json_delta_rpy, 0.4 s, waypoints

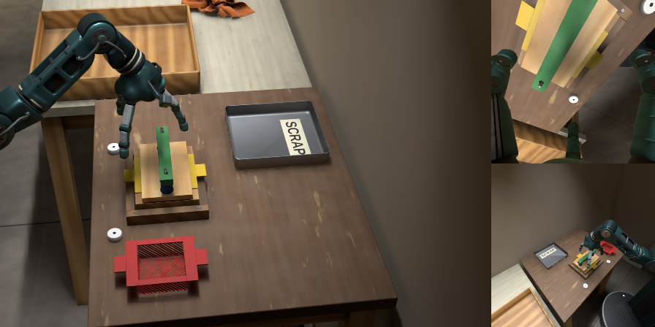R 411 -260 147, 0 1 -100, -54 84 0, 148, tips 0 -85 153, 73 42 152, -73 42 152. Base. Camera -622 -904 1061, 71 28 -64, 39 -92 2

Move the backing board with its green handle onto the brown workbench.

{"arm": {"position": {"x": -14.9, "y": -27.2, "z": -16.7}, "rotation": {"roll": 0.0, "pitch": 0.0, "yaw": -1.5}, "thumb": {"thumb_x": 0.0, "thumb_y": 0.8, "thumb_z": -0.8}, "index": {"index_x": 0.2, "index_y": -0.5, "index_z": 0.1}, "middle": {"middle_x": -0.3, "middle_y": -0.1, "middle_z": -0.2}}}
